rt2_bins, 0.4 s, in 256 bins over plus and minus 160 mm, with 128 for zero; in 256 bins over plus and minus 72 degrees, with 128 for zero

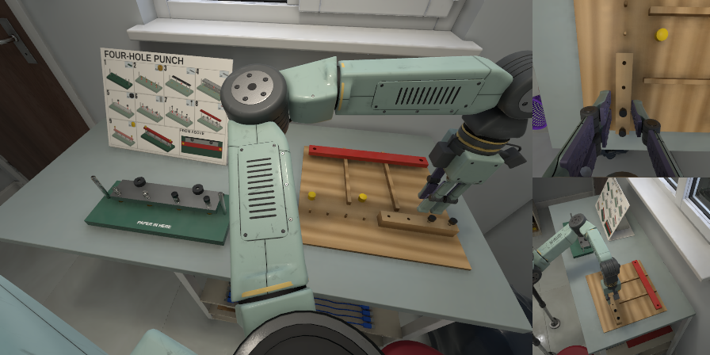R 648 -145 118, -1 0 -100, 96 29 -1, 27. Base. Camera 228 35 505, 62 30 -73, 43 -90 0

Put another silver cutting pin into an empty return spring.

0 137 102 105 128 128 128 199 128 128 128
